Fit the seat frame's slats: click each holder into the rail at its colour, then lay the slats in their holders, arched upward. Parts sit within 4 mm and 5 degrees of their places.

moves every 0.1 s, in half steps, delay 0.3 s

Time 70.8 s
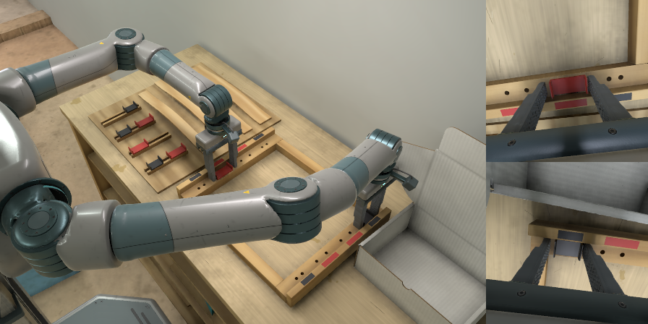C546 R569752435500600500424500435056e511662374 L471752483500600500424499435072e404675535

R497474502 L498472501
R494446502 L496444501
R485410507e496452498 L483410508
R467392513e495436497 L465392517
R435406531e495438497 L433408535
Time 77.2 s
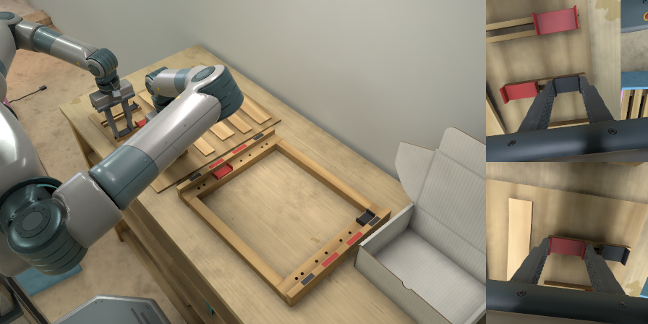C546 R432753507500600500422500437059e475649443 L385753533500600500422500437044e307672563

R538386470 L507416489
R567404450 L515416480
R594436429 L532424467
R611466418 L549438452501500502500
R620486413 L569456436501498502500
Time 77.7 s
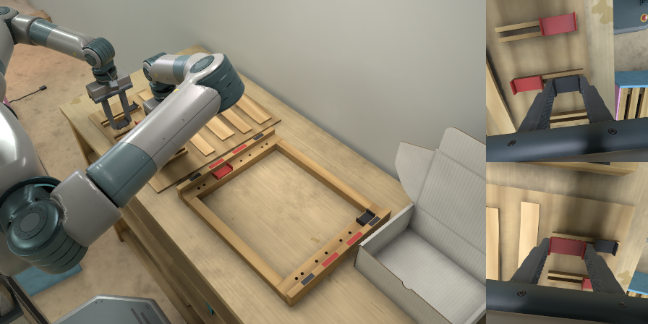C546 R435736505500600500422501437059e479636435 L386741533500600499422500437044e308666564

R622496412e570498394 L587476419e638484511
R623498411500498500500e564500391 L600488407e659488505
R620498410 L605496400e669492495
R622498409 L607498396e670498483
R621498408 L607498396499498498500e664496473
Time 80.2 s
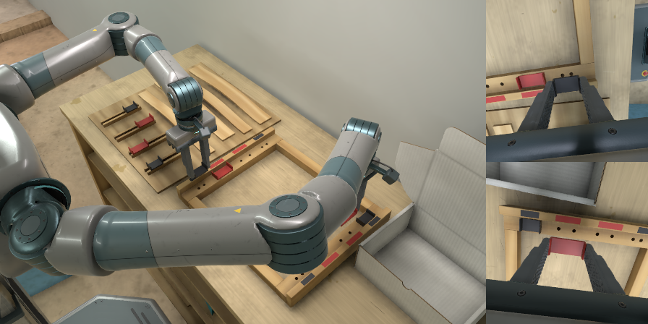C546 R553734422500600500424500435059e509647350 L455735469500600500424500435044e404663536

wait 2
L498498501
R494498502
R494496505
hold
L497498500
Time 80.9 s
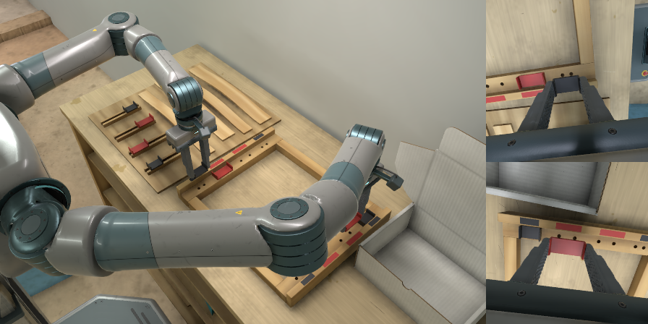C546 R554735421500600500424500435059e509647350 L455735469500600500424500435044e404663536

hold
hold
R494522499 L497522500500498500500
R494544499 L496546501
R496562498 L496564501
R498562501 L496564501
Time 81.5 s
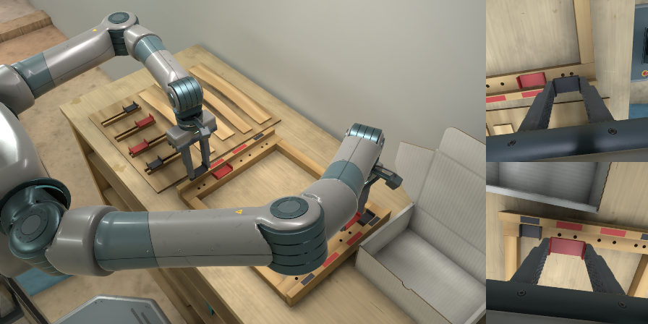C546 R553735422500600500424500435059e509648351 L455735469500600500424500435044e404664536

R497550500 L496552501
R497536500 L496536501
R496524498 L497524500
R497518500 L497520500
hold
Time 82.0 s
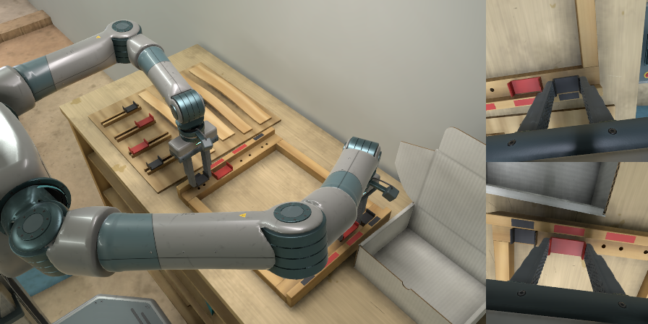C546 R553747422500600500424500435059e510653352 L455747469500600500424500435044e404671536

R496508501
hold
hold
R496514501 L497514500
R496524501 L497524500
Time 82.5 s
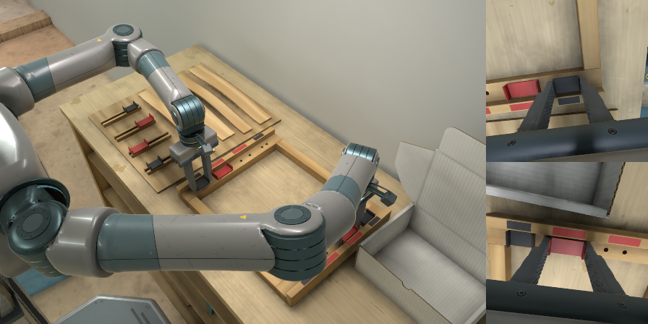C546 R553749421501600500424501435059e510654352 L455749469500600500424501435044e404672536

R496532501 L497530500
R496534501 L497534500
R496534501
hold
L497526500
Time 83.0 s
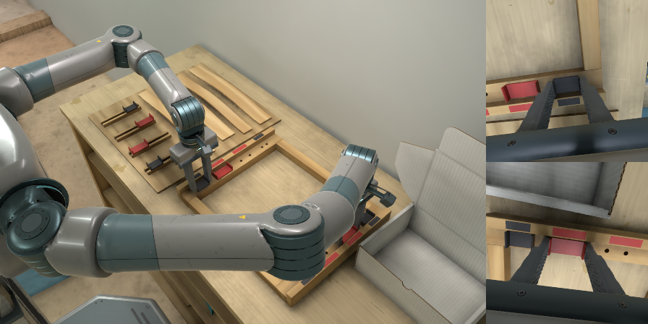C546 R553750421501600500424501435059e510655353 L455751469501600501424501435044e404674536

hold
hold
R496512501 L497512500
R496502501500500500513e500492503 L497502500500500500513
R496498501e500490503 L497500500
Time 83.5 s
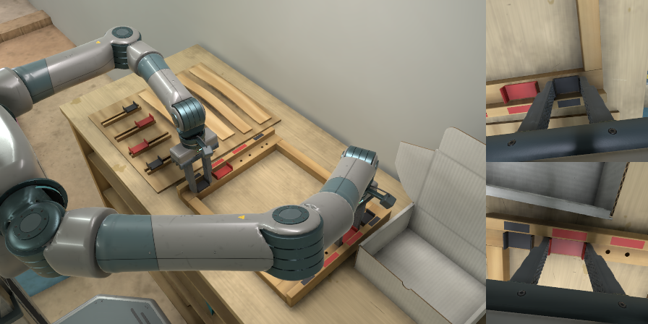C546 R553751421501600500424501435059e510656353 L455751469500600500424500435044e404674536

R497492500500500500500e500492503 L497498500
hold
hold
hold
R497492500 L498494501
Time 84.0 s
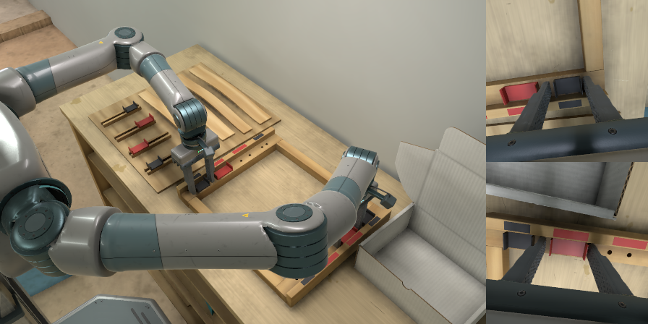C546 R553752422500600500424500435072e510655353 L455752469500600500424500435057e404674536

R498474501 L498474501
R497446502 L497448502
R485412507 L490414510
R470392513 L479396522
R435406531 L460408552
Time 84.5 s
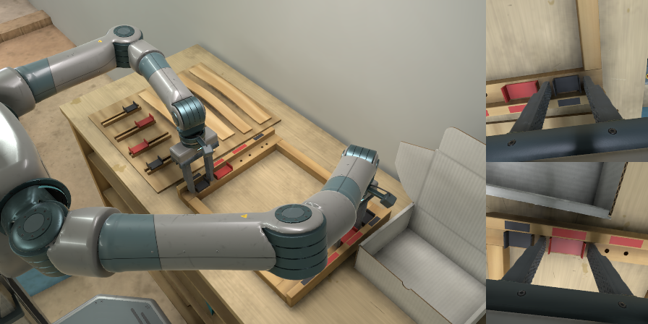C546 R553748422500600500424500435072e510653352 L455748469500600500424500435057e404672536

R406436549500500500484e494458512 L437438582501500502514
R383468561 L422470605
R372486567 L415488615
R369494567 L413496616500502500500
R368496565e501484553 L415498615
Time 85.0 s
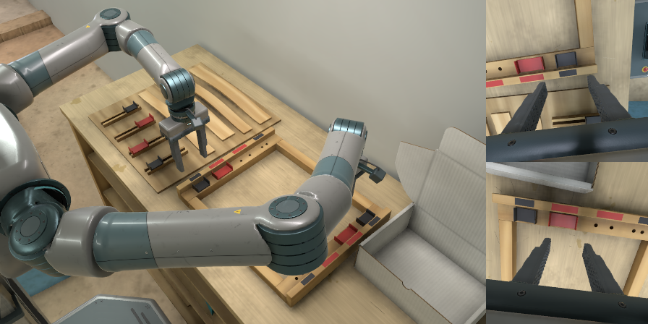C546 R540733428501600500424501435056e508644351 L447732480500600500424500435071e393662545

R368498565500502503500e500480561 L415498615
R368498565e499482570 L413498616
R368500568e497482576 L413500616500502503500
R368498568 L413500616
R369498567500500500500 L413500616e364500528
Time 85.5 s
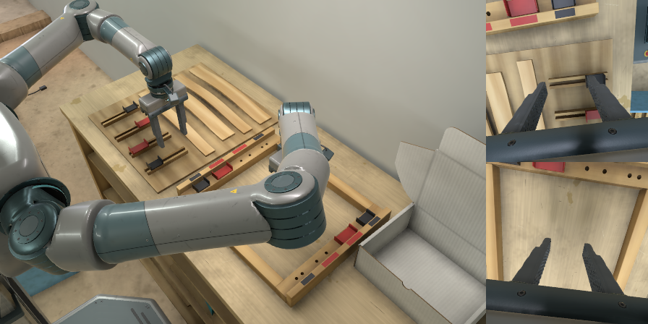C546 R514732442500600500424500435056e508639360 L431732504501600500424501435071e366663560

R368498565 L413498616e364500521
R368498565 L413498616502502499500e365500512
R368500565501502502500 L415500612e370504506
R369500567 L420510606e385506499
R371500566 L432520592
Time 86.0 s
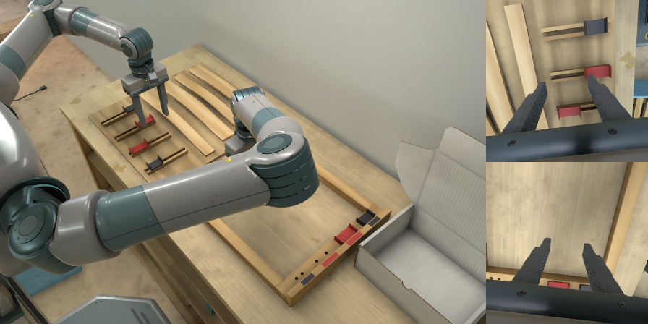C546 R488732456501600500424500435056e506635378 L413732528500600499423500436071e337663566

R371498566 L451530564501500502500
R370498564e455490617 L472534535
R370500564e447492620 L487526513
R370500564e440490618
R370500564e436498616 L499504498
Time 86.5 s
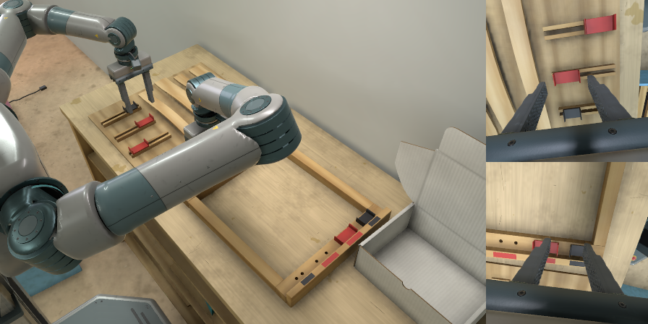C546 R462732470500600500423500436056e499633401 L401736545500600499422500437071e318665565

R370498564
R370498564500502500500
R371500563
R380510558
R396520552503500500500
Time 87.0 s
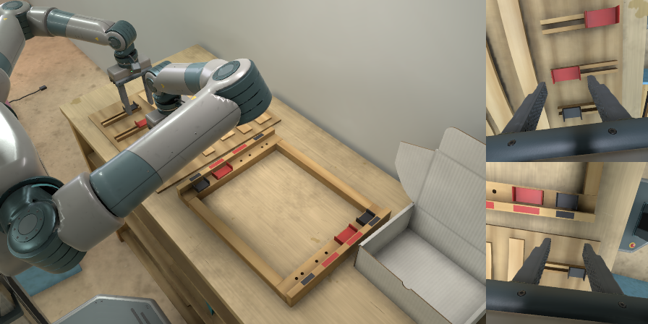C546 R436732484500600500423500436056e486631425 L400738546500600500423500437071e318665565

R426530535
R458534521e468522538
R482526506
hold
hold
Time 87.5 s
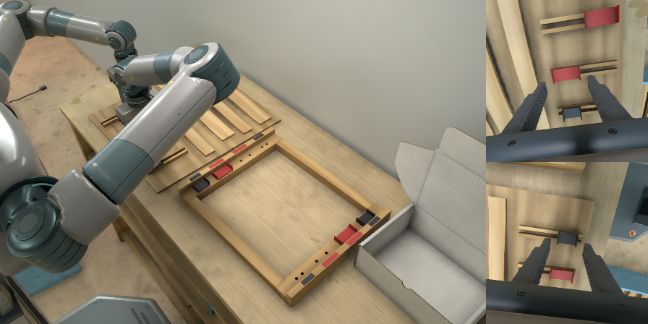C546 R416736494501600500423500437056e473635441 L400739546500600500423500437071e318665565

hold
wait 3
R502500493
hold
R502500493
hold
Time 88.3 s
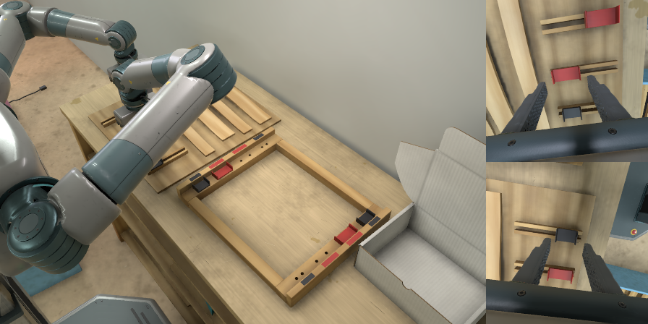C546 R416738495500600500423500437056e472635441 L400738546500600500423500437071e318665565

hold
R500498497
hold
R500506497 L500506497
R502524499 L502524496
R502544499 L503544498
R502560499 L503560498
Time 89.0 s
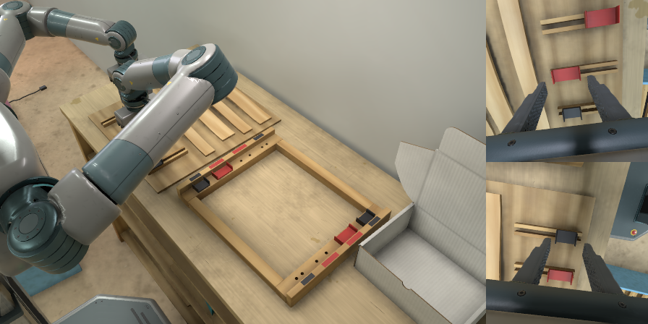C546 R416739494500600500423500437056e473635441 L400739546500600500423500437071e318666565

R502566499500502500500 L502564499
R502558499 L500556497
R500542497 L499542496
R499524496500500500500
L499510496
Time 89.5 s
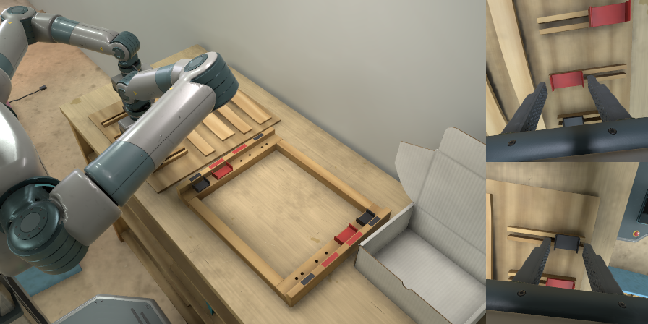C546 R417750494500600500422500437056e473643444 L401750546499600500423499437071e319670565

hold
hold
R500498497500500500460 L500498497500502500460
R500498497500500500460 L500498497500502500460
R500498497500500500460 L500496497500500500460
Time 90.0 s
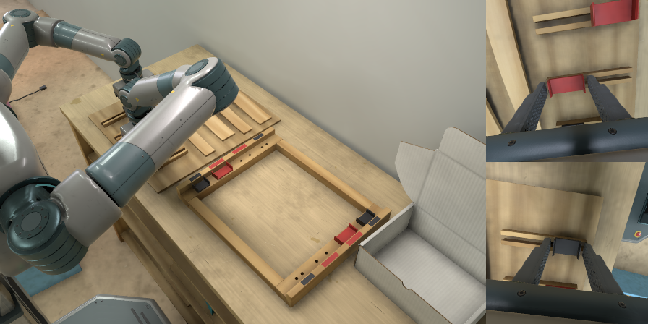C546 R417753494500600500422500437056e473645444 L401753546500600500423500437071e320672565

R499498498500500500490 L500496497502500499490
R499496498500500500490 L500496497502500499490
R499478498501500502490 L499480498500500500490
R500450497 L499460498500500500500
R505414491 L500438497
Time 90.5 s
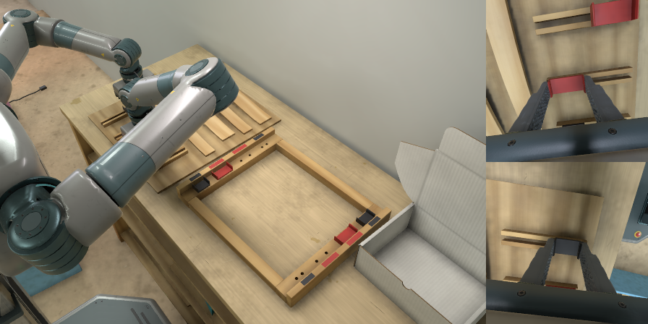C546 R417753494500600499422500437044e473645444 L401753546500600500422500437059e320672565

R515388480500500500500e514428463 L501424494
R539390459e533426441 L510418490
R563412435e552438421 L517418486
R586446415e572458400 L536428477
R599472402 L554442468
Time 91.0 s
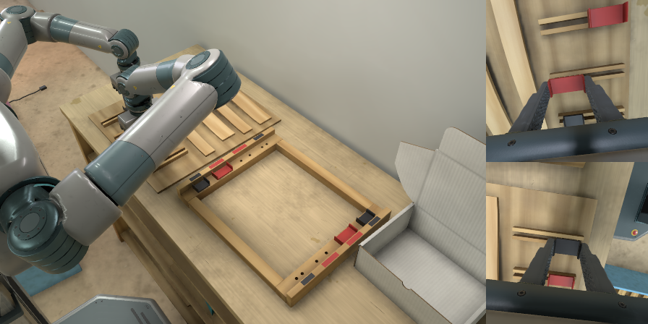C546 R419737492500600500422500437044e475635438 L401742546500600500422500437059e319668565

R604490396 L578460454e594480503
R605496394499498498500 L600476442500498500500e620482497
R605498394 L613486434
R604500393 L618494430
R604498393e561504361 L620496429
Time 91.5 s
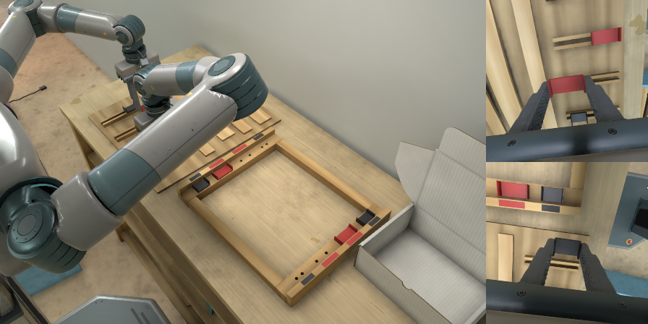C546 R438730474500600501422500437044e491628416 L413731539500600500422500437059e333662566

R604498393e552506360 L621498428
R605498394e544508356 L621498428
R602498394498498501500e535514353 L621498428502498499500
R604498396e527518349 L622498429
R604500396e519522350 L622498429
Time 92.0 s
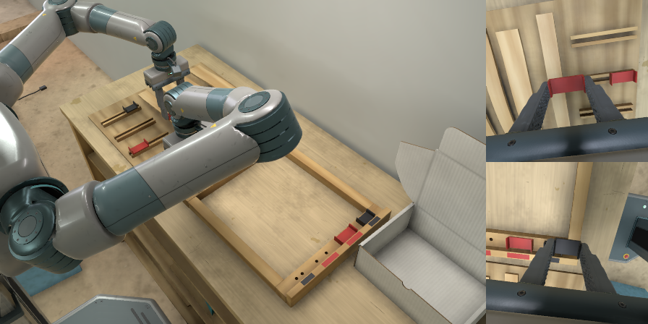C546 R460730453500600501423500436044e502629387 L438731525499600500423499436059e361661561

R604498396e511526352 L621498430
R604498396e502528354 L621498430500498497500
R604498396e494530360 L621498430
R604500396499500498500e487534367 L619498432
R602498397e481534372 L613502434
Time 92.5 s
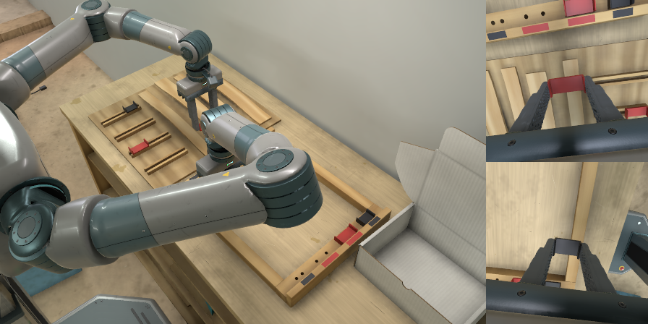C546 R481730432499600500423500436044e506634355 L463731511499600500424500436059e387661549

R602498397e479552376 L603508440
R602498397499498498500e475556385 L575518456
R602498397e472552397 L546526474
R597502401e471540411 L520524490
R589504410e474534431
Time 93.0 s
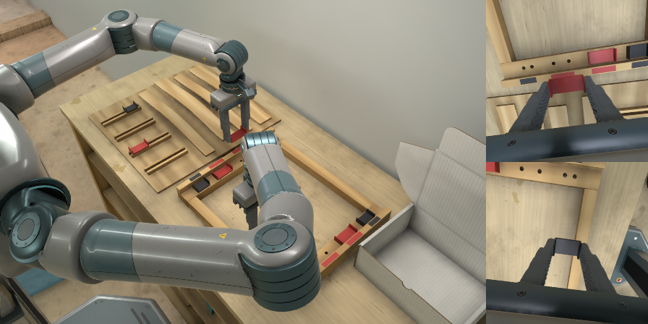C546 R503731411499600501424500435044e502642328 L485732498499600500424500435059e407662533

R567514433e483526455
R542526457e491520476
R520526480
hold
L496498501
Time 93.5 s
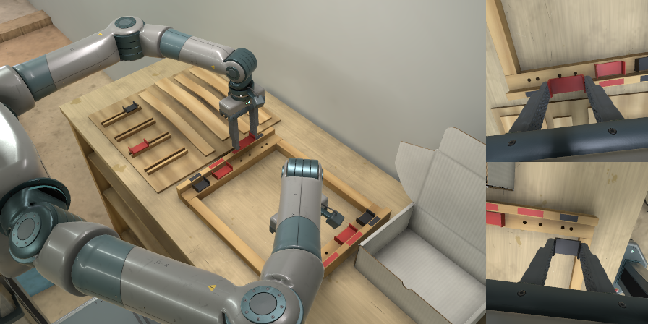C546 R520733394499600500424500435044e497649313 L488735497500600501424501435059e409664530

hold
hold
hold
hold
hold
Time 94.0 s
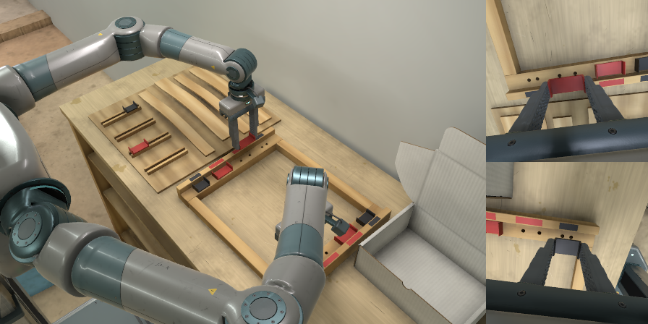C546 R521735393500600500424500435044e497650313 L488735497500600501424501435059e409664531

R494496502 L497498502
L495498504
R495496504
hold
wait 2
R497502500 L497502500
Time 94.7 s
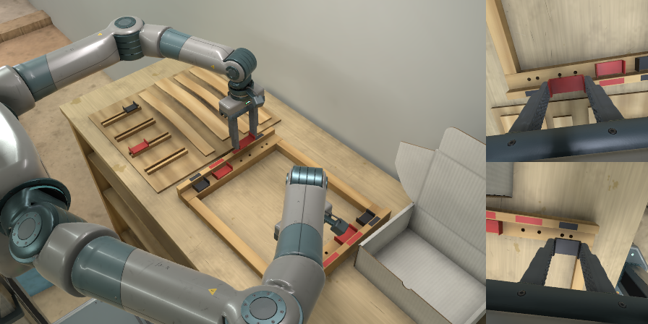C546 R520735393500600500424500435044e497650313 L488735497500600501424500435059e409664531

R497522500 L494522499498498501500
R497544500 L494544499
R497560500 L494560499
R497562500e509534508 L497562500
R497550500 L497550500
R496536498 L497538500
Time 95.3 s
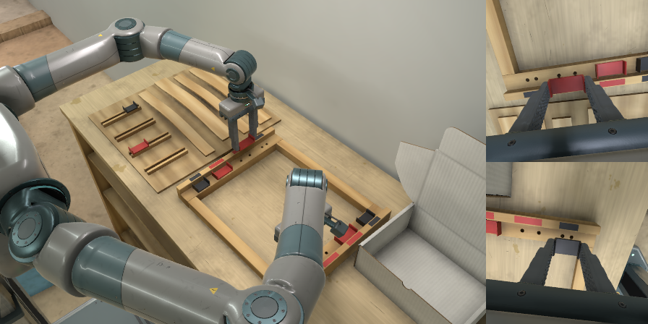C546 R520739393500600500424500435044e498652314 L487739497499600500424500435059e409667531

R497524500 L497524500
R497518500 L497520500
hold
hold
R497506500
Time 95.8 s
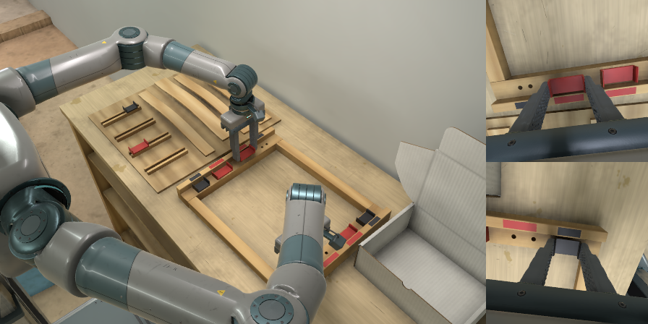C546 R521749393500600500424500435044e499656315 L488749497499600500424500434059e409672530

hold
hold
hold
R497514500 L497514500
R497522500 L497522500
R497528500 L497530500
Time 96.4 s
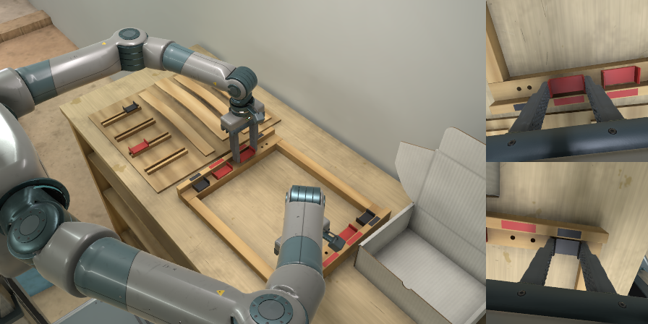C546 R521749393500600500424500435044e499656315 L488749497500600500424500435059e410672530

R496532501 L497532500
R497532500 L497532500
L497530500
hold
R497524500
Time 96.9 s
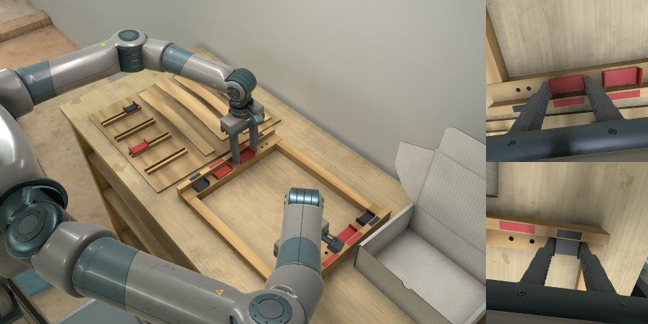C546 R521751393501600500424501435044e499657316 L488751497500600500424500435059e410674529

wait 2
R497512500 L497512500
R497502500501500502513 L497502500500500500513
R497498500 L497500500
hold
L494490499
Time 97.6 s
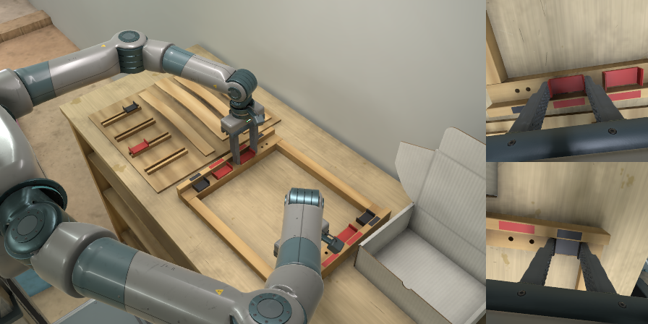C546 R520752393500600500424500435057e499658316 L488751497500600500424500435060e410674529

hold
hold
R497492500 L498492501
R498472501 L498472501
R495444504 L497444502
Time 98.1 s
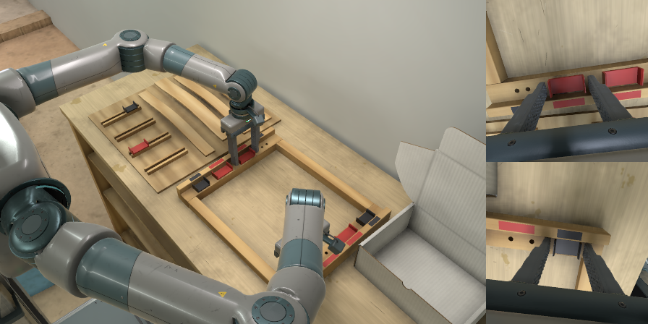C546 R520751393500600500424500435057e499657315 L487751497500600500424500435072e409673530

R486410511e498468504 L483410508
R472392522 L466392519
R447408549 L436408538
R422438576498500501514 L406440559500500500484
R403470594e534466588 L386472575
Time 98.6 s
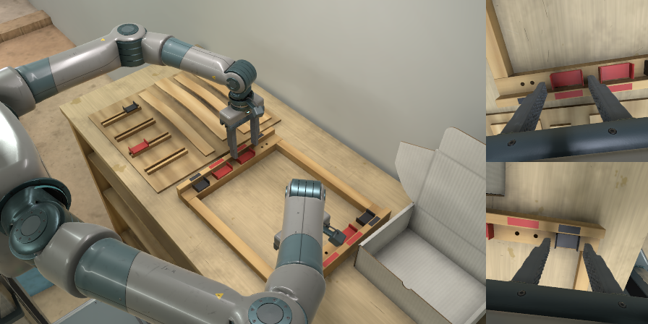C546 R519740395500600501424501435057e498653314 L486740498500600500424500434072e408667533

R395488603e536466601 L376490582498502501500
R392496602500500500500e534466611 L372496583
R392498602 L371498581
R392498602 L372498580
R392498602500502500500 L372498580
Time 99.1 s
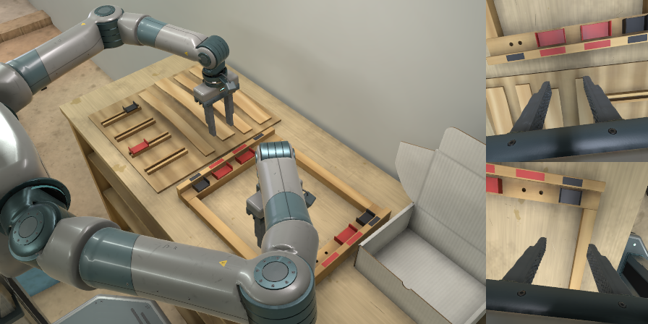C546 R502732412500600500424500435071e503646329 L465732512500600500424500435056e388662549

R392500605e518478646 L372500580
R392500605e511478649 L372500583
R391500604e501484654 L372500583
R392498602e493486653 L371498581500502500500
R392498602e483488656 L372498580
